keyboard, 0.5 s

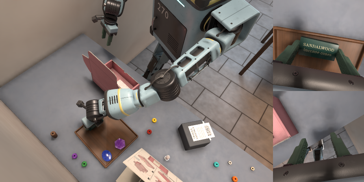R -109 834 838, -20 97 -13, -51 1 86, 55. L -137 949 374, -12 98 13, 74 0 67, 83. Base. Camera 976, 7 86 51, 100 -8 0

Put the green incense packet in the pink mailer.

L> d35 r58 s11 q9 x2
